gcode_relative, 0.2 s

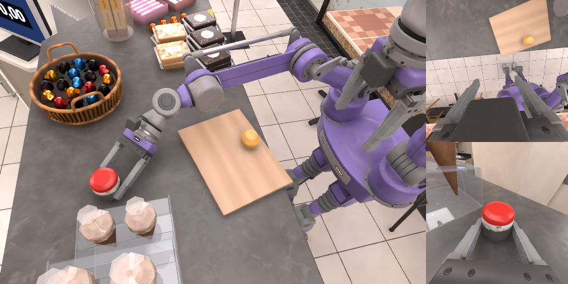R 812 119 21, 68 61 -39, 67 -75 0, 61. L 352 220 277, 0 0 -100, 0 -100 0, 80. Camera 665 445 616, -17 -55 -82, -97 22 5

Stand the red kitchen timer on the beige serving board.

T1 G91 G1 X-18.2 Y-6.8 Z19.7 A0.2 B0.0 C0.7 S51.3
T2 G91 G1 X18.7 Y-17.8 Z-16.2 A0.0 B0.0 C-1.9 S80.0
